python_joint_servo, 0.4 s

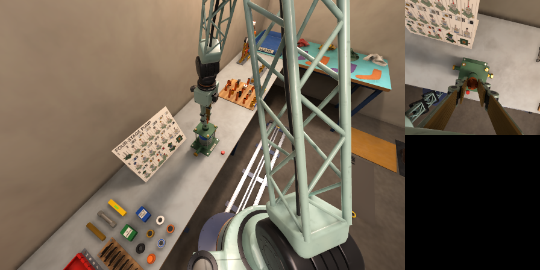R joints -15 39 121 0 20 -45, 651 164 1082, -1 0 -100, 86 -50 -1, 32. Torso joints 342. Base. Head -2 55. Camera 53 207 1761, 58 -2 -82, -4 -100 0
arm.servo_j([-0.257, 0.680, 2.117, 0.008, 0.352, -0.793])
arm.gripper.move(0.032)
torso.move(0.342)
base.move(0.000, 0.000, 0.000)
head.move(-0.038, 0.955)

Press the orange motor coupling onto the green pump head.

arm.servo_j([-0.257, 0.693, 2.125, 0.006, 0.321, -0.789])
arm.gripper.move(0.007)
